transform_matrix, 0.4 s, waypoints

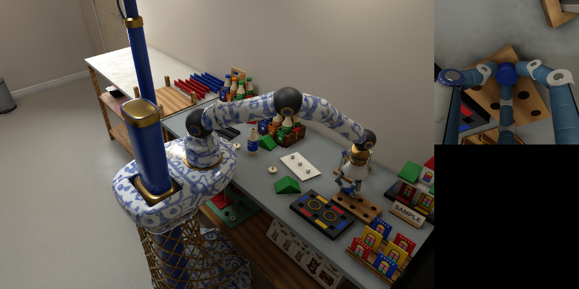R 456 -434 36, 0 0 -100, 51 -86 0, 25, tips 0 -21 147, 18 10 147, -17 10 147. Base. Camera -468 -823 947, 47 64 -60, 79 -61 -4
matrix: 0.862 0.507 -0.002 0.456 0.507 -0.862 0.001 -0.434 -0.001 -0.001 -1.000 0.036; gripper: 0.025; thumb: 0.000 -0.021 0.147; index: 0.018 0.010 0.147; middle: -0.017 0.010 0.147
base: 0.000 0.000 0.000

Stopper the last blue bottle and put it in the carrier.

matrix: 0.862 0.508 -0.002 0.456 0.508 -0.862 0.004 -0.434 0.000 -0.005 -1.000 0.043; gripper: 0.008; thumb: 0.000 -0.006 0.140; index: 0.000 0.000 0.136; middle: 0.001 0.000 0.136
